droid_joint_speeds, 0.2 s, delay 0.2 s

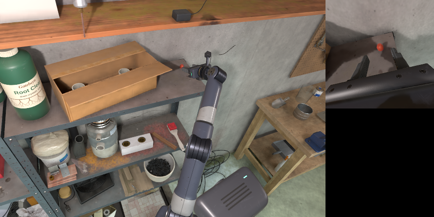R joints 91 31 28 43 70 140, 187 -612 1517, 62 -67 -42, -73 -68 1, 56. Torso joints 578. Camera 115 400 2204, 13 -69 -71, -96 -26 8

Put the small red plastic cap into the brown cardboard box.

[0.00, -0.01, 0.03, 0.01, -0.01, -0.02, 0.49, 0.000]
